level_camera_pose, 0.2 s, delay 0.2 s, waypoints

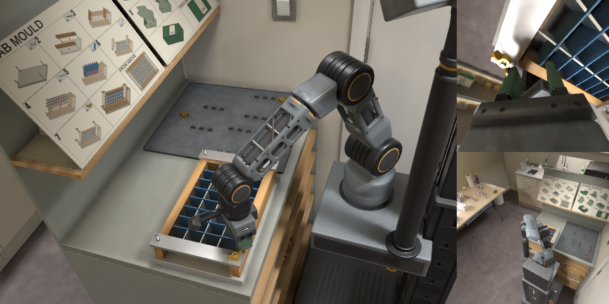R -63 866 647, 0 100 0, -42 0 91, 46. Base. Camera 968, -7 67 74, 99 10 0
R484716412500600500458500591046 B500500500

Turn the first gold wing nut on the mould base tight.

R486717410500600500457500590046
